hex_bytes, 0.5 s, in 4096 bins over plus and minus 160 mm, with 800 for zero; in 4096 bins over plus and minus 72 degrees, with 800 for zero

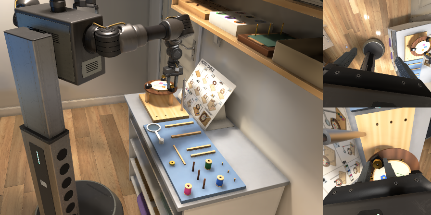R 98 768 1597, 0 100 0, -91 0 -41, 35. L -412 431 1726, 0 100 0, 99 0 -13, 110. Base. Camera 930, 2 50 87, 100 -5 0

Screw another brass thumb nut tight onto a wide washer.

8038008048078031CBAF6800800800800800800000800800800
